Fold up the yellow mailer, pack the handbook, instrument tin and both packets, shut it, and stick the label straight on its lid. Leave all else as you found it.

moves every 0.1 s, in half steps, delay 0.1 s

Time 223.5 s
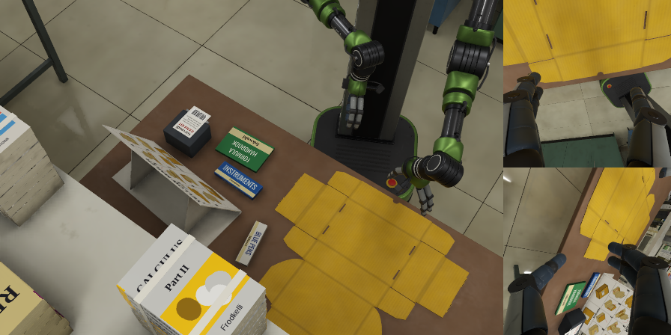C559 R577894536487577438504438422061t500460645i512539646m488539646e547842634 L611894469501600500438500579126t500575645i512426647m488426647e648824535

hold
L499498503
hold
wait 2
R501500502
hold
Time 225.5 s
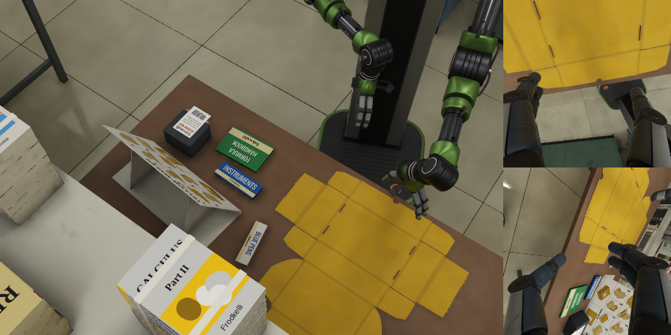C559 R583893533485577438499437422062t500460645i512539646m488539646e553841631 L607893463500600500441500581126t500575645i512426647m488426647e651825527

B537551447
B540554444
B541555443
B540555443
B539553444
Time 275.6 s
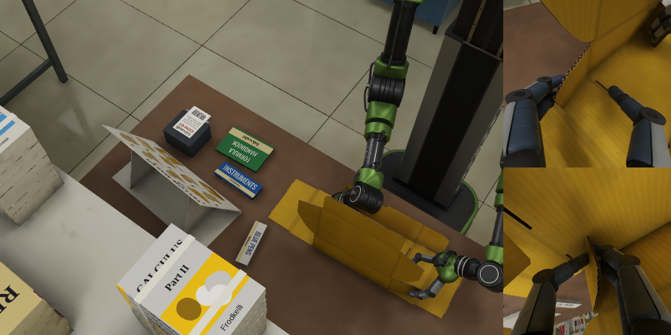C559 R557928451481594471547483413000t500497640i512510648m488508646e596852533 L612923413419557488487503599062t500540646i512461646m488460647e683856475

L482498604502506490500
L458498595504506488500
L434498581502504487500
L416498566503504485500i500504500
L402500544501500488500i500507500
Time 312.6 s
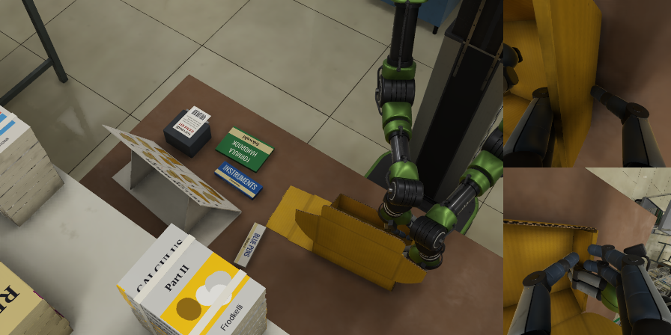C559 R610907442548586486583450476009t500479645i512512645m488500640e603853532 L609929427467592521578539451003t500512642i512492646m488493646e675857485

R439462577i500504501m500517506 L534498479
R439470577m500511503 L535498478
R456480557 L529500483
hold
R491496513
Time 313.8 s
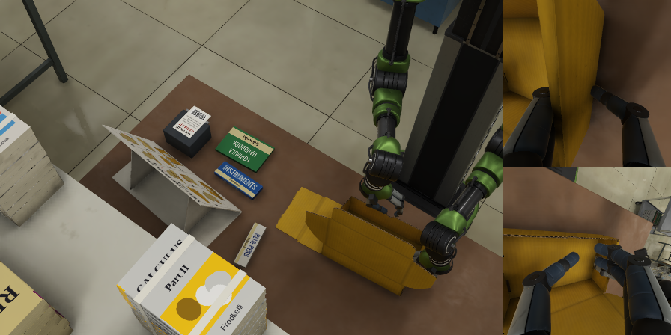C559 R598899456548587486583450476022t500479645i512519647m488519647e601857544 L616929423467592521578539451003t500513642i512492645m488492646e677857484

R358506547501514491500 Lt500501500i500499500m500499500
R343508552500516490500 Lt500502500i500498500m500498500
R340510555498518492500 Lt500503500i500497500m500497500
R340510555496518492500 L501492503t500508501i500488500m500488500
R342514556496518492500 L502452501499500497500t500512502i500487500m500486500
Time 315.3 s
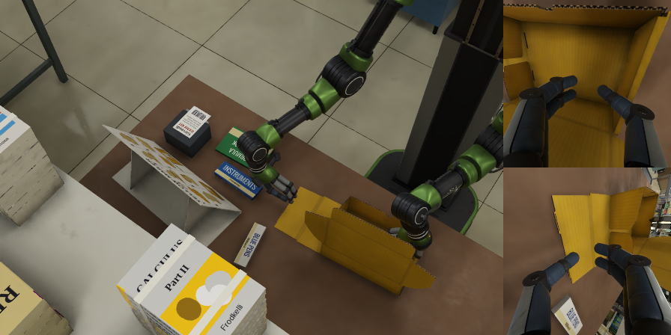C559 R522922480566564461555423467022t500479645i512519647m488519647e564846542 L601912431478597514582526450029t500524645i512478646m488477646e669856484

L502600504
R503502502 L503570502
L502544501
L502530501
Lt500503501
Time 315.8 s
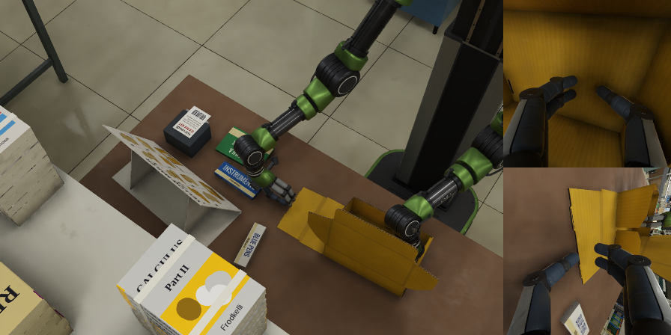C559 R522927480567561459552421468022t500479645i512519647m488519647e561844541 L601929431478597513583525450027t500521644i512478646m488477646e667855483

L502526504t500505502
Lt500507503
Lt500509504
Lt500511505
Lt500513506
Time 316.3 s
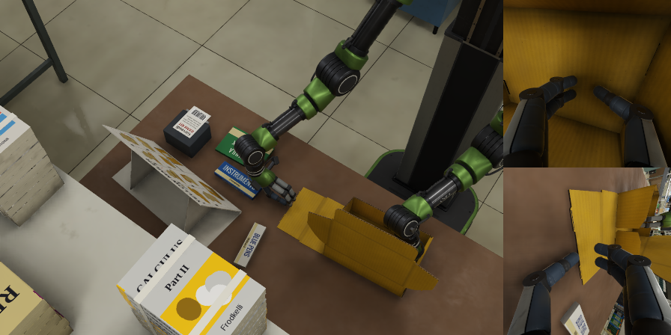C559 R522927480567561459553421468022t500479645i512519647m488519647e560844541 L601930431479597512583524450023t500518642i512478646m488477646e666854483

Lt500514506
Lt500516506
R499498497 Lt500517506
R501498496 Lt500518506
Lt500519506
Lt500520506
Lt500521506
Lt500522506
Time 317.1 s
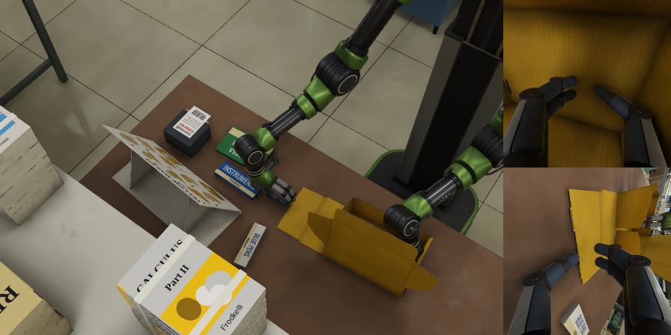C559 R522926480567561459553421468022t500479645i512519647m488519647e560843540 L601929431479597512583524450025t500519644i512478646m488477646e666854483

hold
Lt500523505
R507506497
R514516497500502500500 Lt500524504
R519518494
R520514492 Lt500525504
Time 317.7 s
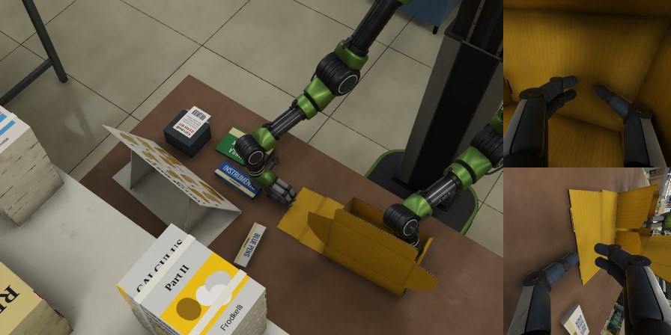C559 R523927480567561458553421468022t500479645i512519647m488519647e561844540 L600929432479597512583524450026t500520645i512478646m488477646e666854483

R520506489 Lt500526504
R521504488
R517496490 Lt500526504
R513488492t500497502 Lt500527503
R512480494t500497502
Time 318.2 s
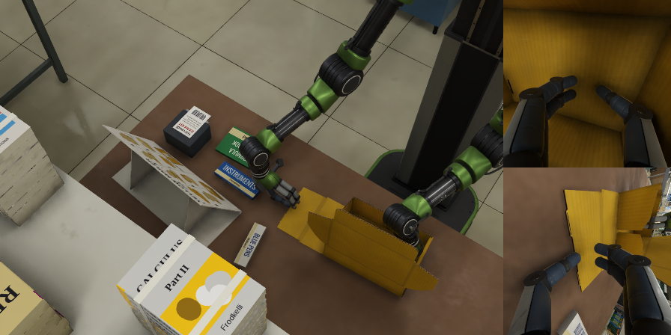C559 R526928479566562458553421468020t500481645i512519647m488519647e563845541 L600929432479597512583524450027t500521645i512478646m488477646e666854483

R512476494t500499501 Lt500527503
R514470490501500498500
R517464490t500504499 Lt500527504
R522460486499500497500t500506499
R526456484499500494500t500508498
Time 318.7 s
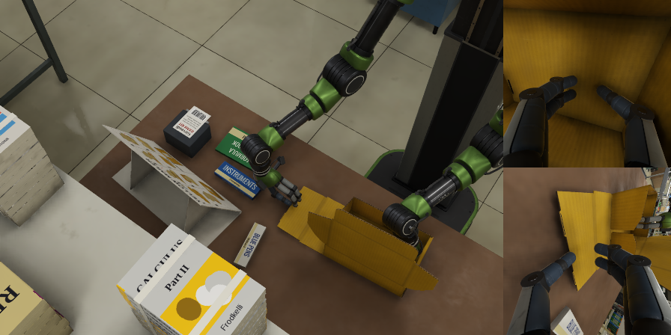C559 R527923478566562458553422467028t500474647i512519647m488519647e566848543 L600929432479597512583524450028t500523645i512478646m488477646e666854483

R531458480496500492500t500509498
R535462478495498489500t500509498 L509530501
R522482486496498492500t500508498
R504508498501498498500t500506499
R483534510508500510500
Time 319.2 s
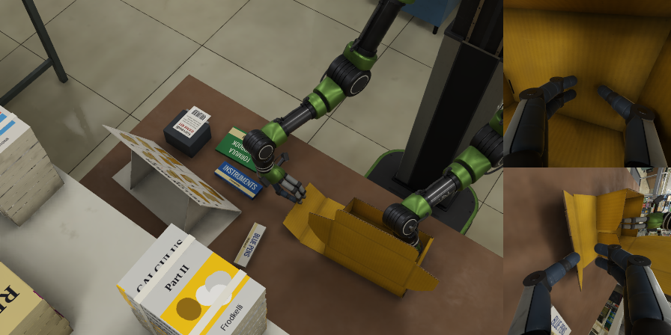C559 R530915476568560457551420469019t500482644i512519647m488519647e570849544 L600929432479597512583524450029t500524645i512478646m488477646e666854483

R470550518514500519500t500500501
R470556518516500526500t500498501
R476554513517500529500t500498501
R485540507513500524500t500497501
R494524501510500514500t500497501
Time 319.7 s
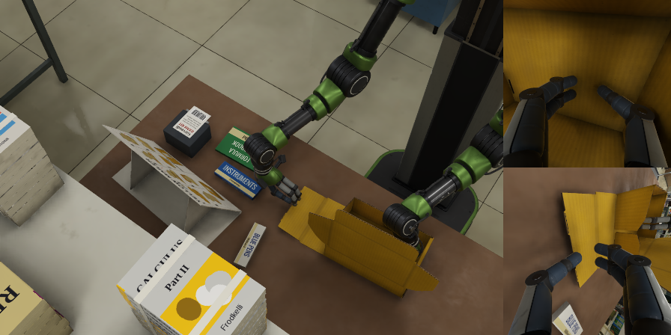C559 R526924479560570462560429463018t500483645i512519647m488519647e569849543 L600929432479597512583524450029t500524645i512478646m488477646e666854483

hold
hold
Rt500499500
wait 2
Lt500525503
hold
R502502497
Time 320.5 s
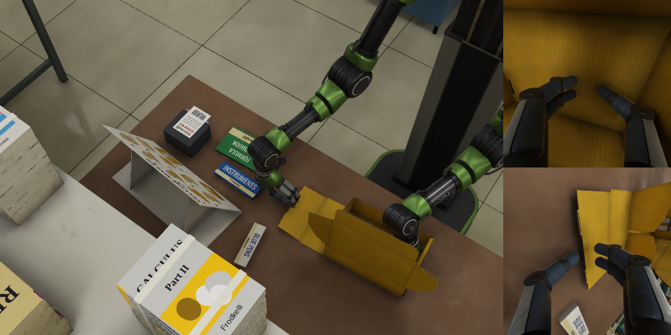C559 R524927480556575465564434460022t500480646i512519647m488519647e570849543 L600929432479597512583524450029t500524645i512478646m488477646e666854483

hold
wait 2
R505508493501500503500
R511514488502500504500
R521514483
R526508479
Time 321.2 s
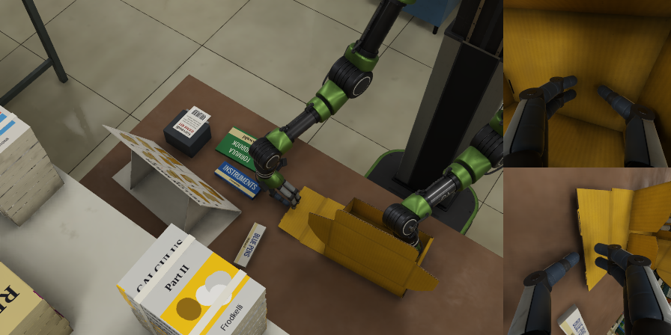C559 R525928479555576465565435460022t500480646i512519647m488519647e570849542 L600929432479597512583524450029t500524645i512478646m488477646e666854483

R527492482498500496500 Lt500524503
R519478486494500491500
R515464489491500484500t500499500 Lt500524504
R514452490489500480500
R520444485485500475500 Lt500524504
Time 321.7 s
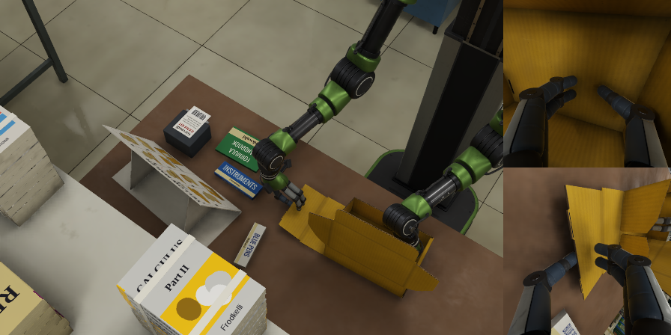C559 R529925476558573463562431462022t500479646i512519647m488519647e572850542 L600929432479597512583524450029t500524645i512478646m488477646e666854483

R528440481482500470500
R536428476479500466500
R541414472478500465500
R550408466478500465500
R558410462478500465500t500502499 Lt500523504
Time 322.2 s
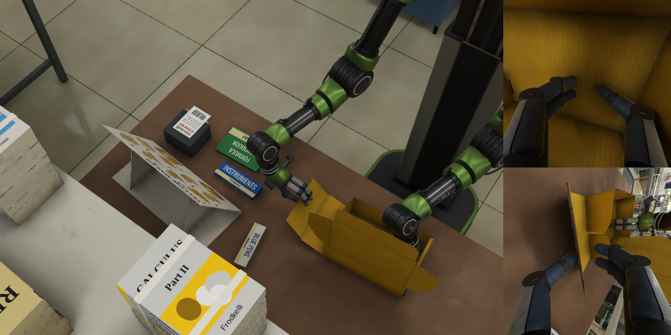C559 R535911473571554455546416472023t500478646i512519647m488519647e571850544 L600929432479597512583524450029t500524645i512478646m488477646e666854483

R570420456479498464500
R577430451477498462500
R584444446477498462500t500502500
R588458444478500465500t500502500
R590476443479500466500t500502500
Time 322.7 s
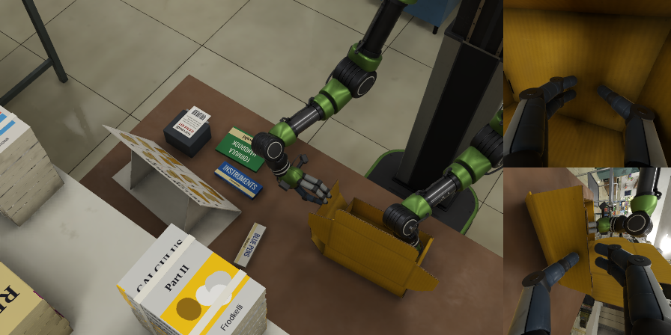C559 R550896464581529449525404485022t500479645i512519647m488519647e574851544 L600929431479597512583524450029t500523645i512478646m488477646e666854483

R582492448481500467500t500502500
R557520464485500475500
R523548484
R491576503
R474590513t500498500
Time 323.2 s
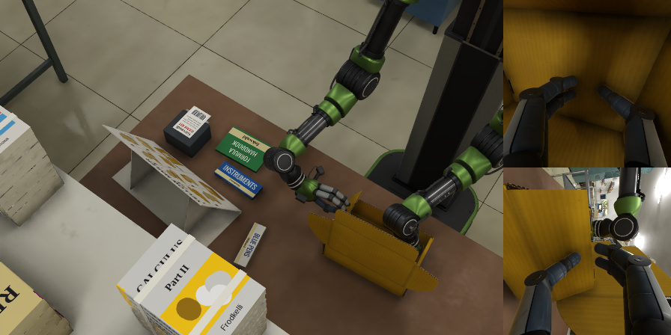C559 R562897457585509448508400496019t500482645i512519647m488519647e576851542 L600929431479597512583524450029t500523645i512478646m488477646e666854483

R476586513502500504500
R488570506508500510500t500497501
R501544498519500528500t500497501
R510520492529500547500t500497501
R515502489535500558500 Lt500523504
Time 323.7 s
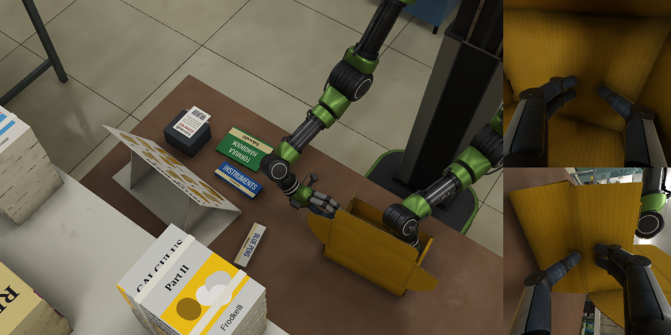C559 R558911458584517448514401491021t500480645i512519647m488519647e570848538 L600929431479597512583524450029t500523645i512478646m488477646e666854483

R517498490533502557500
R514500490531502550500t500501500
R513506492526502543500t500501500
R511510491522500535500
R510514492519500528500m500497500
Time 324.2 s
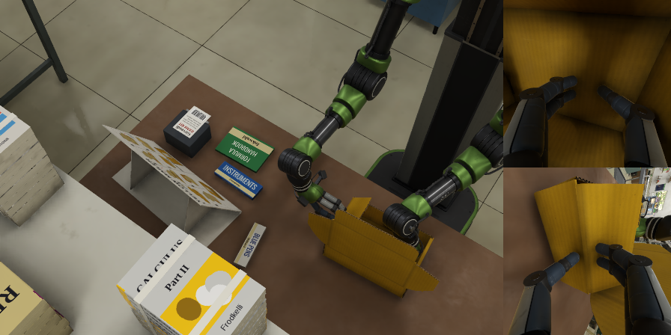C559 R560912458571554455546416472024t500480646i512521647m488521647e582853543 L600929431479597512583524449029t500524645i512478646m488477646e666854483

R510514492517500524500i500497500
R510516492517500524500m500495499
R509516494516500526500i500495499
R507518493514500522500i500494499m500493498
R505518496511500515500
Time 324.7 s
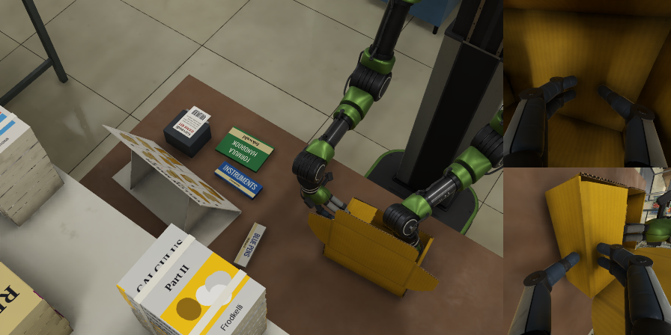C559 R561914457561570462560428464025t500480646i512522647m488522647e586854542 L600929431479597512583524449029t500523645i512478646m488477646e666854483

Ri500493499m500493498
Ri500494498m500493498
R501508498i500494499
Ri500495499
hold
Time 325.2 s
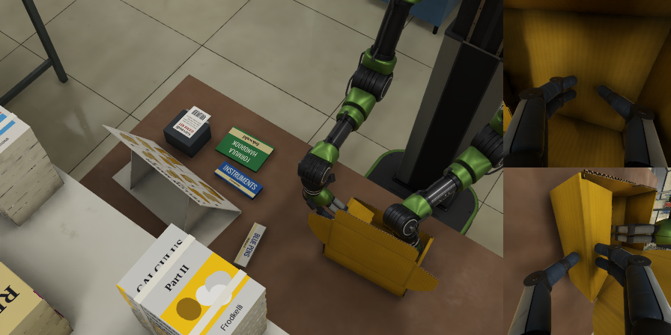C559 R561915457557574464563432461021t500480646i512519646m488518646e587854541 L600929431479597512583524449029t500523645i512478646m488477646e666854483

Ri500496499
hold
R503506495504500508500t500494500i500502500m500502500
R507500493516500526500t500483500i500513500m500513501
R514496490528500544500i500516499m500515500
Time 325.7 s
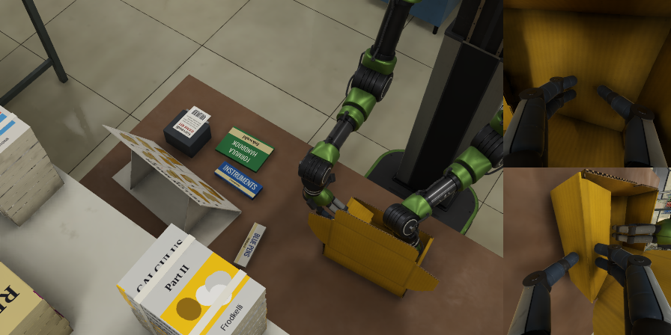C559 R561915457556575465564434461026t500477646i512520646m488520646e587854541 L600929431479597512583524449029t500523645i512478646m488477646e666854483

R516492487536500557500t500491500i500514500m500514500
R517492485537500559500t500499500i500510500m500510500
R517494485533500554500i500503501m500506500
R516498487525500541500i500499501
R515504489516500526500i500497501m500499500
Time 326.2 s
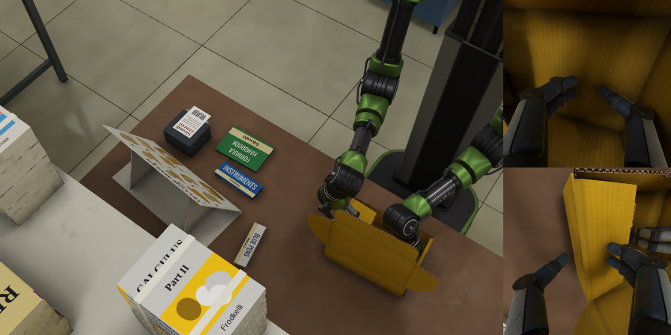C559 R563914455526595484581470450054t500466646i512536646m488537646e592853537 L600929431479597512583524450029t500523645i512478646m488477646e666854483

R511508491i500497500m500496500 Lt500524504
R507514493502500504500i500497500
R506518495m500497500
R503516495499500497500m500498500
R502510497
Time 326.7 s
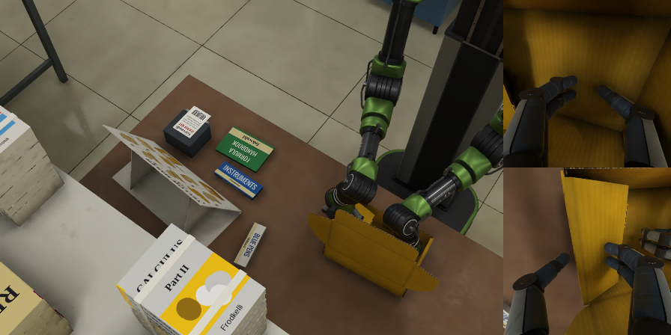C559 R565916454518598488583478449050t500466646i512533646m488534646e594852534 L600929431479597512583524450029t500523645i512478646m488477646e666854483

hold
hold
R501516498498502499500
R498530499
R494540501502500504500
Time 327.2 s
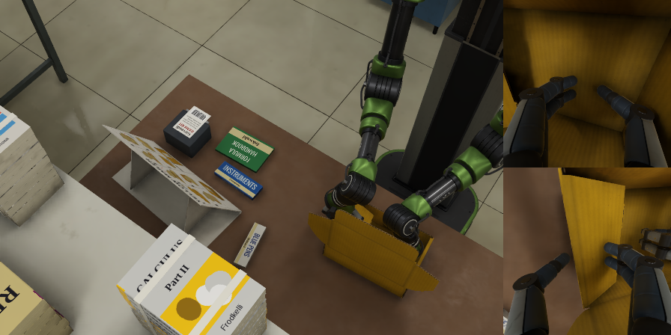C559 R565917454520597487583477449050t500466646i512533647m488533646e594852533 L600929431479597512583524450029t500523645i512478646m488477646e666854483

R491540503506500512500
R492530504
R496520502506500509500i500500501
hold
Ri500499500
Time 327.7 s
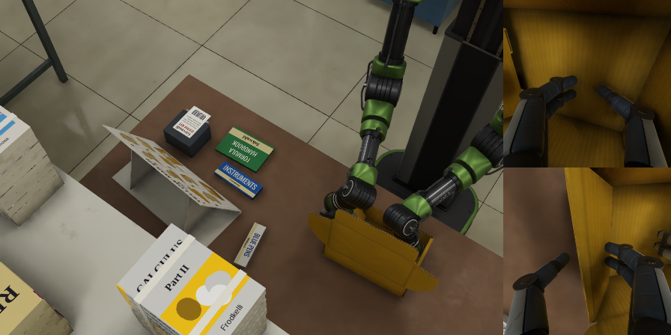C559 R564923455515598490583482448051t500466646i512534647m488534646e594852533 L600929431479597512583524450029t500523645i512478646m488477646e666854483

hold
Rm500499501 Lt500525504
R499504497t500505500m500500501
R499512497502500504500i500499500
R499520497504500508500t500506500
R501526498506500509500t500503499i500497499m500497499
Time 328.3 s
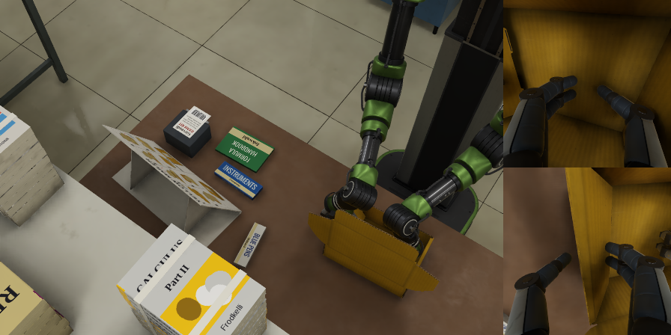C559 R564924455514598491584483448048t500469646i512534647m488535647e594852532 L600929431479597512583524450029t500523645i512478646m488477646e666854483

R498528499508500510500t500505498i500495499m500494499
R497526501t500505498i500494499m500493499
R494524501t500504499i500494500
R494518501t500504500i500494500m500495500
R496514499t500504499i500494499m500494499
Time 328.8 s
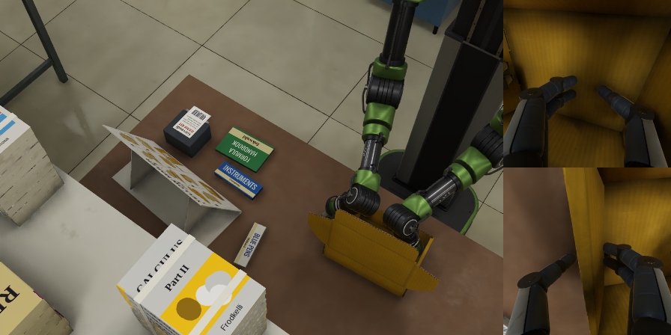C559 R563928455509599494584489448037t500476644i512530646m488530646e594851530 L600929431479597512583524450029t500523645i512478646m488477646e666854483

Rt500505499i500494499m500494499
R498506499t500506499i500493499m500493499
Rt500505499i500492499m500492499
R497504501t500505499i500491499m500491499
Rt500490503i500497501m500497501
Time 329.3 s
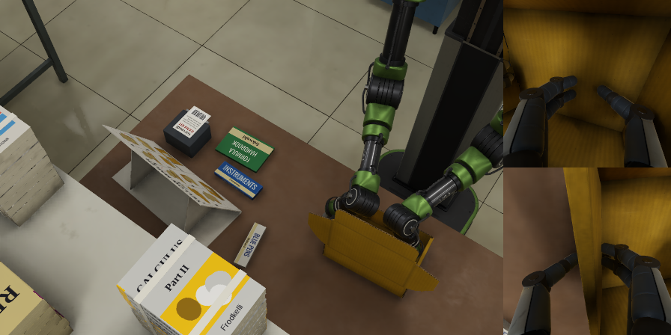C559 R563929455509599494584489448027t500483643i512527646m488527646e594850529 L600929431479597512583525450028t500523645i512478646m488477646e666854483

Rt500488503m500497501
Rt500499501i500496500m500496500 Lt500526503
R497504501t500520493i500486496m500485496
R496502502t500533485i500476492m500476491
R493500503t500529484i500473491m500473490
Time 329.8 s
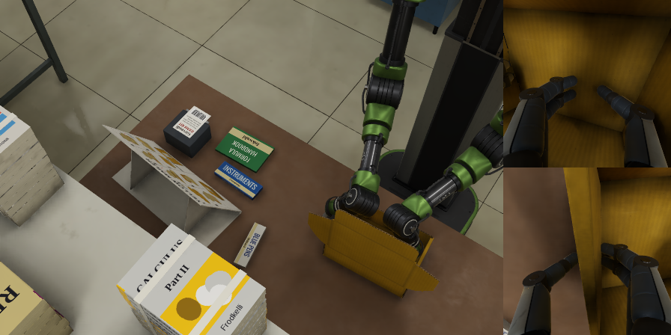C559 R563929455509599494584489448024t500484643i512525646m488525646e594851530 L600929431479597512583525450029t500523645i512478646m488477646e666854483

R493498503t500527485i500474490m500473490
Rt500525486i500475491
R496494499t500525486m500479492
R499492497t500522487i500486495m500486495
R499492497498500499500i500485495m500485495
